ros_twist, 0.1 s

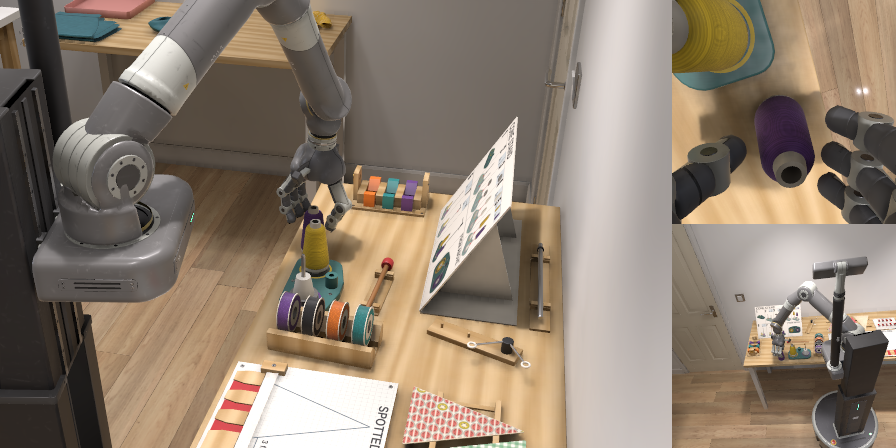R 364 457 90, -8 5 -100, -85 52 10, 59, tips 0 -42 176, 30 40 178, 0 40 178, -30 41 178. Base. Camera 416 -1146 1010, 0 86 -51, 100 1 1

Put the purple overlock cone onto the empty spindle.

twist: {linear: {x: 0.000, y: 0.000, z: 0.000}, angular: {x: 0.00, y: 0.00, z: 0.00}}
gripper: {position: 0.055}
thumb: {thumb_x: 0.000, thumb_y: 0.044, thumb_z: 0.000}
index: {index_x: 0.000, index_y: -0.035, index_z: -0.001}
middle: {middle_x: 0.000, middle_y: -0.038, middle_z: 0.001}
ring: {ring_x: 0.000, ring_y: -0.035, ring_z: 0.000}
cmd_vel: {linear: {x: 0.000, y: 0.000}, angular: {z: 0.00}}
